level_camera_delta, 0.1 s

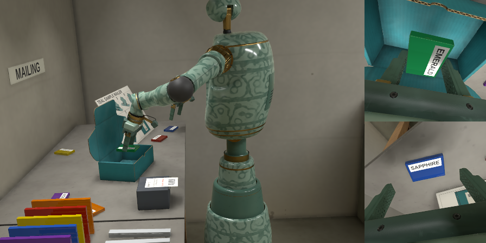R -66 545 2160, -25 96 10, -37 0 -93, 110. L -259 522 1570, -33 94 9, -25 0 -97, 58. Base. Camera 634, -1 26 97, 100 5 0

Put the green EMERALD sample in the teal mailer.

R500500500 L494539503500500500492 B500500500
